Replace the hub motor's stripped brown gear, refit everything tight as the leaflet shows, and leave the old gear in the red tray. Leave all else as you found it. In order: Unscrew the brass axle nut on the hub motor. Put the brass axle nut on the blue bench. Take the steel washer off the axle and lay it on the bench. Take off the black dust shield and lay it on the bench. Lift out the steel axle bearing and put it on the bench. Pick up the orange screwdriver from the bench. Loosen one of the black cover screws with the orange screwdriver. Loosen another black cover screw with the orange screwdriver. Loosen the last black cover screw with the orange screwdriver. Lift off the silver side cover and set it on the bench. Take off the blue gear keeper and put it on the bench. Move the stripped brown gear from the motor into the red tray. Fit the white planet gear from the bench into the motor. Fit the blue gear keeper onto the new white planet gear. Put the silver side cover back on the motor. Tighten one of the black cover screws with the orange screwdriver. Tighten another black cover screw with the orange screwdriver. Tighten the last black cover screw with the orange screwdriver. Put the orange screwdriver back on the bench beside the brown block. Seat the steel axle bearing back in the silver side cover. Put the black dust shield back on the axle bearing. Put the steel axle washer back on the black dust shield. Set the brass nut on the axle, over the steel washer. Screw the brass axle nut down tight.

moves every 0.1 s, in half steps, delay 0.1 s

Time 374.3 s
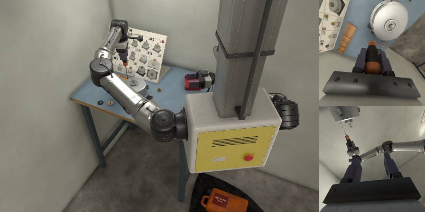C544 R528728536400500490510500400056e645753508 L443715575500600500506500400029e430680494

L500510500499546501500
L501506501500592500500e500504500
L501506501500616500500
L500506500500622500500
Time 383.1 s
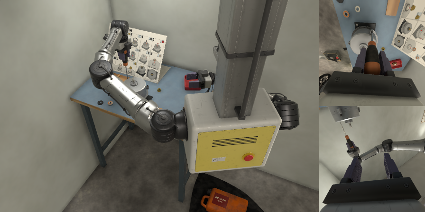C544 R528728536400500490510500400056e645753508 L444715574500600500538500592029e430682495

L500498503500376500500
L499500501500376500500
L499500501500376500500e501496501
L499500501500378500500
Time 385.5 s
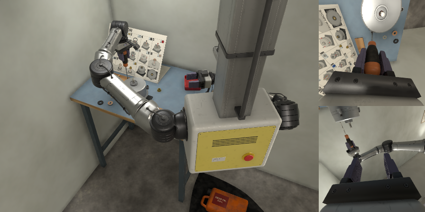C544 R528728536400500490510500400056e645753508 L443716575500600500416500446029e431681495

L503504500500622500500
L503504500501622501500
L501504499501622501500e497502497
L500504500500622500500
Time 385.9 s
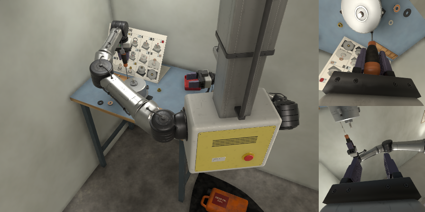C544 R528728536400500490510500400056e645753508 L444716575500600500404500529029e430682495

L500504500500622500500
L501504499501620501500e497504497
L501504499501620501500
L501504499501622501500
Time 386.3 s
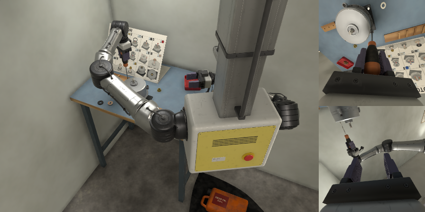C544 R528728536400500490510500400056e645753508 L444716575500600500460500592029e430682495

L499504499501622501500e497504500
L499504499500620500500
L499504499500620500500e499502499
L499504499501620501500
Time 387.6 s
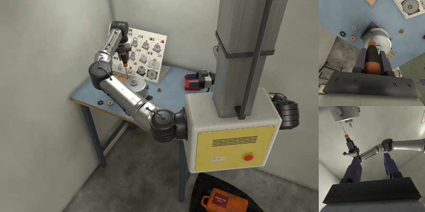C544 R528728536400500490510500400056e645753508 L443716574500600500600500503029e430684495

L501490501500446500500
L501494501500404500500e501494499
L501498501500382500500
L501498501500378500500
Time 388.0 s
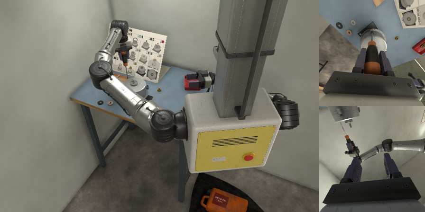C544 R528728536400500490510500400056e645753508 L444715574500600500587500548029e430683495

L501500501500376500500e501494501
L501500501500376500500
L501498501500376500500
L501498501500376500500e503492503
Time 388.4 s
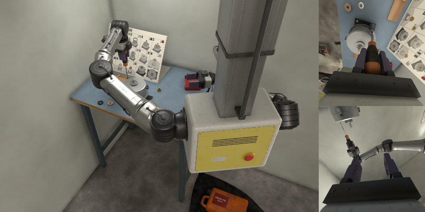C544 R528728536400500490510500400056e645753508 L444715575500600500517500599029e430682495

L499500501500376500500
L499500501500376500500
L497500500499376499500
L499500501499376499500e503492500
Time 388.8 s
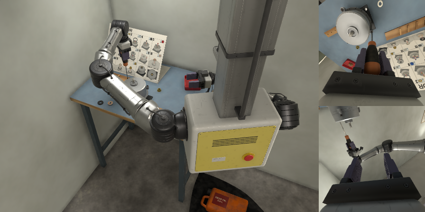C544 R528728536400500490510500400056e645753508 L444715575500600500433500574029e431682495

L499500501500376500500
L499498501500376500500
L497500500500376500500
L499500499500376500500e498496496
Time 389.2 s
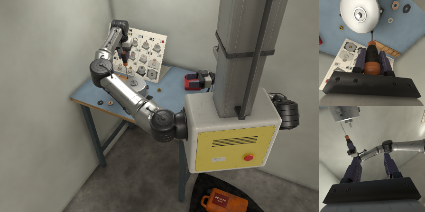C544 R528728536400500490510500400056e645753508 L444715575500600500400500494029e431681495

L499500499500376500500
L499498499500376500500e500492497
L499498499500376500500
L499498499500380500500
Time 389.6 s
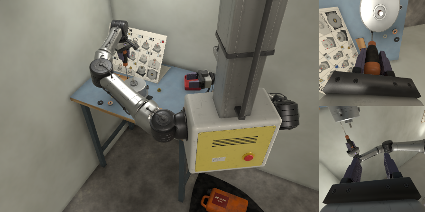C544 R528728536400500490510500400056e645753508 L443715575500600500452500412029e431680495

L499500499500398500500e500492500
L500502500500422500500
L500506500500456500500
L500512500500492500500
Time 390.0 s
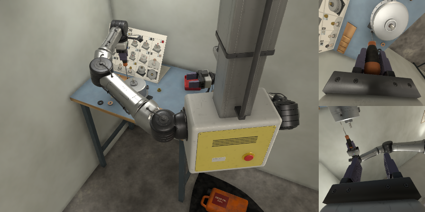C544 R528728536400500490510500400056e645753508 L443715575500600500505500400029e431679495

L500510500500544500500
L500506500500592500500
L500504500500616500500
L501504501500620500500e501502501
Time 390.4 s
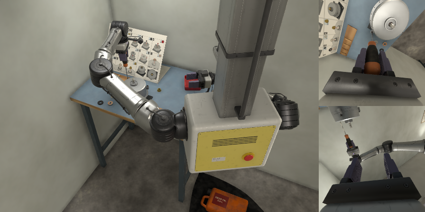C544 R528728536400500490510500400056e645753508 L443716575500600500466500406029e430681495

L501504501500620500500
L501504501500622500500
L500504500500622500500e499506499
L501504499500622500500
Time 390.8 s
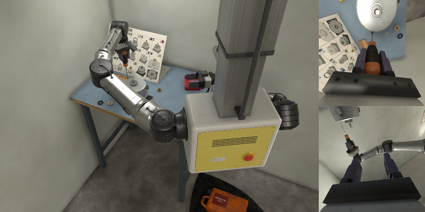C544 R528728536400500490510500400056e645753508 L443716575500600500406500465029e431681495

L501504499500622500500
L503504500500622500500e500502497
L500504500500620500500
L501504499501622501500
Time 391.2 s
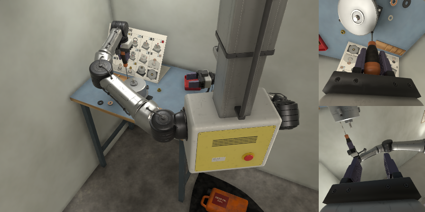C544 R528728536400500490510500400056e645753508 L444716575501600500413501549029e430682495

L501504499501620501500e497504497
L501504499501620501500
L500504500500620500500
L500504500500622500500e500502500
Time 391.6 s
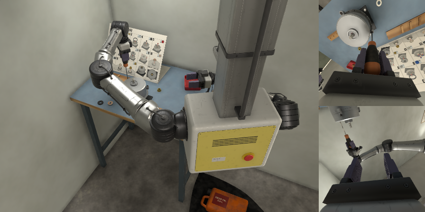C544 R528728536400500490510500400056e645753508 L444716575500600500491500600029e430683495

L499504499501622501500
L500504497501622501500
L499504499501620501500e497504497
L499504499500620500500
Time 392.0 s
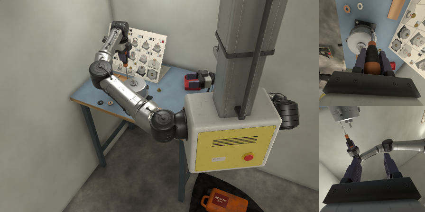C544 R528728536400500490510500400056e645753508 L444716574500600500563500578029e430683495

L497504500500620500500
L500504500500612500500e498502496
L500504500500572500500
L500504500500530500500
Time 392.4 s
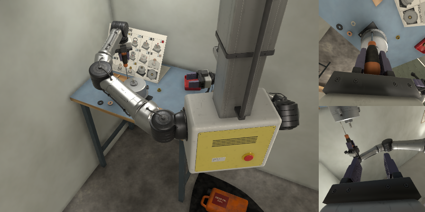C544 R528728536400500490510500400056e645753508 L443716574500600500600500509029e430683495

hold
hold
L500498500500498500504
L500492500500488500500
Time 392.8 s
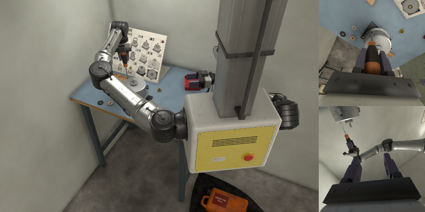C544 R528728536400500490510500400056e645753508 L443716574500600500600500503029e430683495

L500490500500446500500
L501494501500402500500
L501498501500380500500e501492501
L503500500500376500500
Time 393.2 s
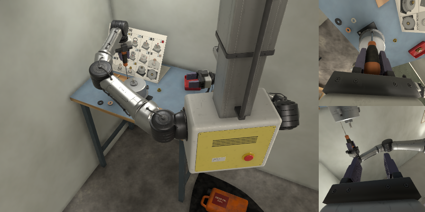C544 R528728536400500490510500400056e645753508 L444715574500600500581500558029e430683495

L501498501500378500500
L501500501500376500500e501496501
L500498503500376500500
L500498503500376500500
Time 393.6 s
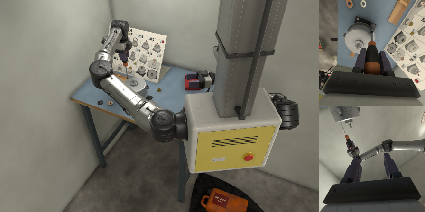C544 R528728536400500490510500400056e645753508 L444715575500600500505500600029e430682495

L499500501500376500500e501496501
L499500501500378500500
L499498501500378500500
L499500501500376500500e501494501
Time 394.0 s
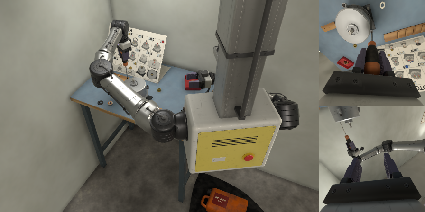C544 R528728536400500490510500400056e645753508 L444715575500600500425500567029e431682495

L499500499499376499500
L499500499500376500500
L497500500500376500500e500496497
L497500500500376500500
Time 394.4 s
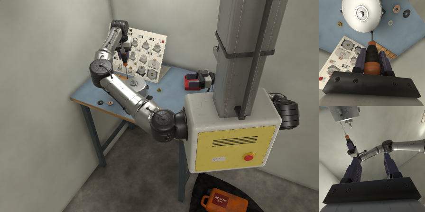C544 R528728536400500490510500400056e645753508 L443715575500600500401500483029e431681495

L497498500500376500500
L499500499500376500500e498496496
L500500500500376500500
L500498500500380500500
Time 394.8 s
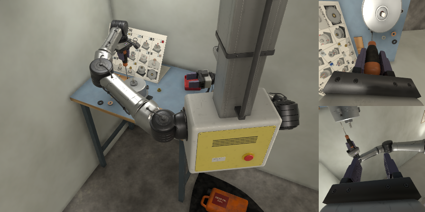C544 R528728536400500490510500400056e645753508 L443715575500600500452500412029e431680495

L500500497500398500500e499496499
L500500497500422500500
L499506499500456500500
L500512500500492500500
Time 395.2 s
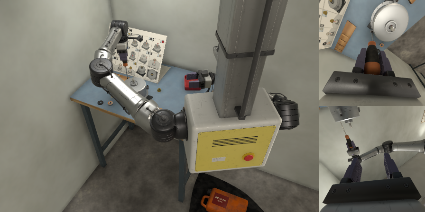C544 R528728536400500490510500400056e645753508 L443716575500600500508500400029e430680495

L501512501500544500500
L500506500500588500500e500502503
L500504500500610500500
L500504500500616500500
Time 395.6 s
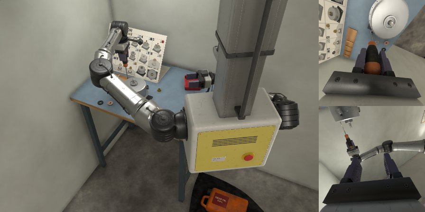C544 R528728536400500490510500400056e645753508 L443717575500600500458500409029e430680495

L501504501500616500500e501504501
L501504501500616500500
L501504501500616500500
L503504500500618500500e500502500
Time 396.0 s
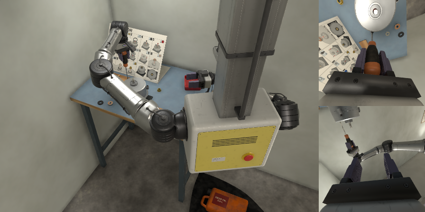C544 R528728536400500490510500400056e645753508 L443717575500600500402500479029e431681495

L503504500500618500500
L501504499500618500500
L501504499500616500500
L501504499500616500500e498500496
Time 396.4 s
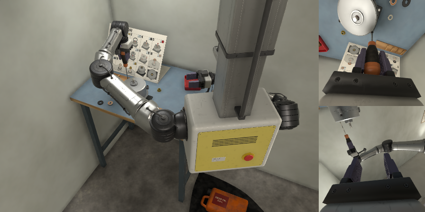C544 R528728536400500490510500400056e645753508 L444717575500600500419500558029e430682495

L501504499500616500500
L501504499501618501500
L501504499501616501500
L499504499500618500500e499502499
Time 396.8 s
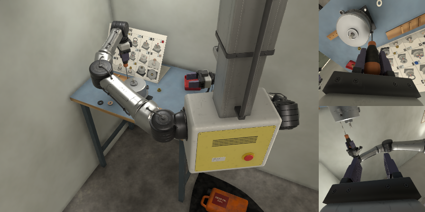C544 R528728536400500490510500400056e645753508 L444717575500600500478500598029e430683495

L499504499500618500500
L499504499501618501500
L501504499501618501500e499500499
L500504500501612501500
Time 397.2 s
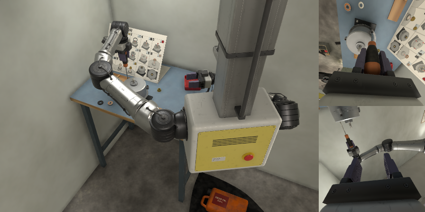C544 R528728536400500490510500400056e645753508 L444717574500600500556500583029e430683495

L500504500501574501500
L500504500500532500500
hold
hold
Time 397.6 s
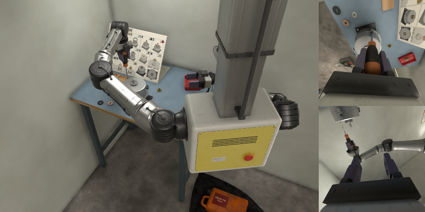C544 R528728536400500490510500400056e645753508 L444717574500600500578500562029e430683495

L501504499501502501500
L501504499501498501500
L500500500
L500496500
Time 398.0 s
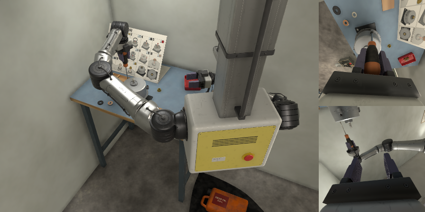C544 R528728536400500490510500400056e645753508 L444717574500600500578500563029e430683495

L501486501
L500476500
L500464500
L500464500500494500500
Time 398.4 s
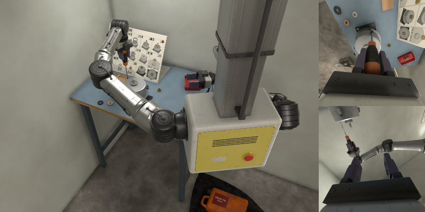C544 R528728536400500490510500400056e645753508 L444712574500600500578500563029e430681495

L504466498500462500500
L508472497499426499500e506482500
L514476494499404499500e504482501
L517480491500394500500e500484497
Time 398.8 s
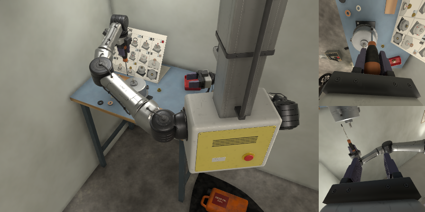C544 R528728536400500490510500400056e645753508 L445706574500600500543500591029e431678495

L521484489500390500500e497488492
L525486487500390500500
L526490486499390499500
L529492486500390500500
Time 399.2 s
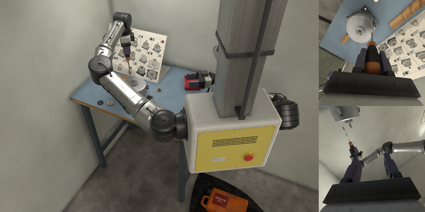C544 R528728536400500490510500400056e645753508 L450703571500600500465500594029e431676494

L529492486500388500500e497488492
L529494486500390500500e498486493
L529496486499390499500e498490493
L530498484499388499500e498494496
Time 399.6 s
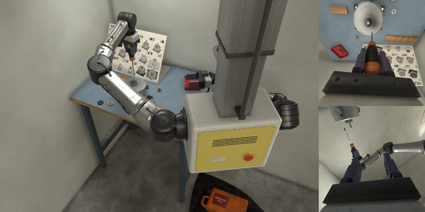C544 R528728536400500490510500400056e645753508 L457702567500600500405500531029e430674492

L530498484500388500500e498492496
L530500484500390500500e497492492
L530504484500390500500e500492497
L529504486500390500500e498492493
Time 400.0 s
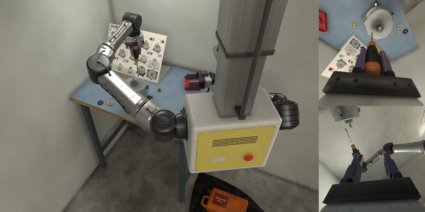C544 R528728536400500490510500400056e645753508 L464703564499600500412500453029e430672491

L529506486500388500500e500494497
L526506486501390499500e498492496
L526510486501390499500e498492496
L525512487499388499500e501492499
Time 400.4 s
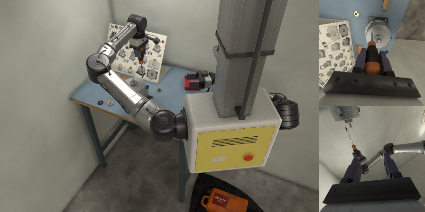C544 R528728536400500490510500400056e645753508 L469704561500600500463500407029e430671491

L524516489499388499500e501494499
L519518491500392500500e500496497
L512520492500406500500e498498496
L507520495500424500500
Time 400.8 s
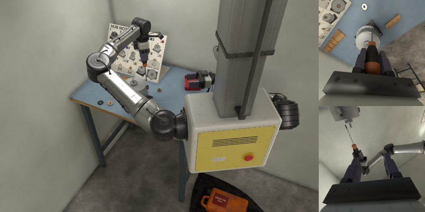C544 R528728536400500490510500400056e645753508 L473708559500600500537500407029e430670490

L504520498500456500500
L501520501
L500516500500498500500
L499510499
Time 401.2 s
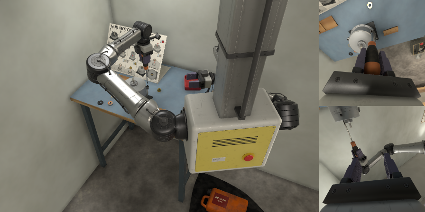C544 R528728536400500490510500400056e645753508 L473712559500600500554500416029e429671490

hold
hold
hold
L500504503
L499508501
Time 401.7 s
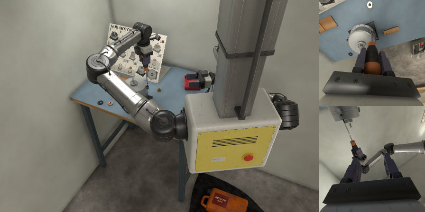C544 R528728536400500490510500400056e645753508 L473713559500600500554500416029e429672490

L499512501
L500514500
L500512500
L500508500500508500500
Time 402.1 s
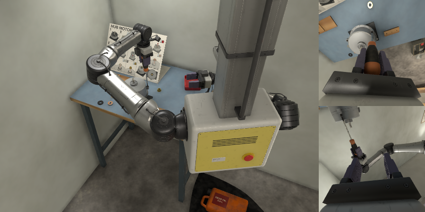C544 R528728536400500490510500400056e645753508 L473715559500600500554500416029e429673491

L500504500500548500500
L499504501500592500500e499508501
L499504501500614500500
L500504500500620500500
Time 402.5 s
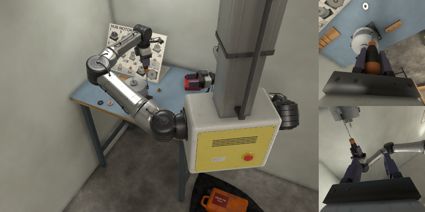C544 R528728536400500490510500400056e645753508 L473716560500600500514500401029e429674491

L500504500501622501500e497508500
L501504501500622500500
L500504503500622500500
L501504501500620500500e500510503
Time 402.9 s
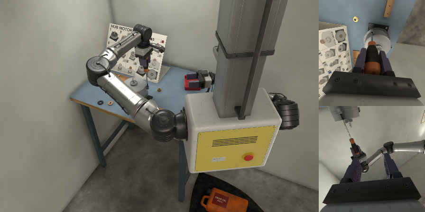C544 R528728536400500490510500400056e645753508 L473716560500600500433500426029e429676492

L501504501500620500500
L501504501501622501500
L501504501500622500500e499508501
L500504500501620499500
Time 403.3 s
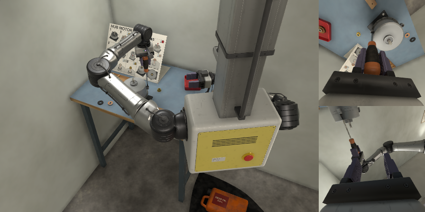C544 R528728536400500490510500400056e645753508 L473716560500600500400500503029e429678492

L501504499501620499500
L501504499503622500500e499510501
L503504500501622501500
L501504499500622500500
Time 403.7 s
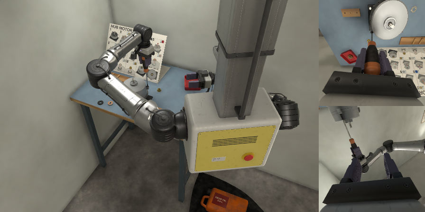C544 R528728536400500490510500400056e645753508 L473716560500600500438500579029e428680492

L501504499500622500500e497506497
L501504499501622499500
L501504499500620500500
L501504499500622500500e499510501
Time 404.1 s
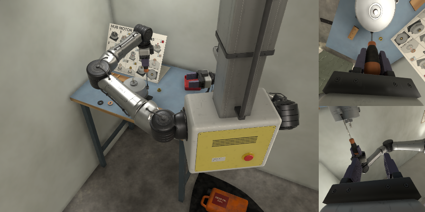C544 R528728536400500490510500400056e645753508 L473716559500600500520500598029e428682493

L499504499500622500500
L499504499501620499500e496504496
L499504499501620499500
L499504499500622500500
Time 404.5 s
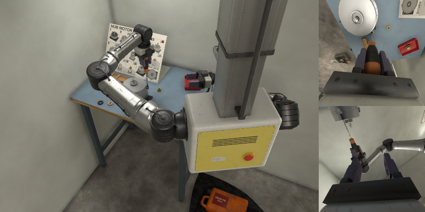C544 R528728536400500490510500400056e645753508 L473716559500600500588500548029e428683492

L500504500500622500500e500508503
L500504500500614500500
L500504500500574500500
L500504500500528500500
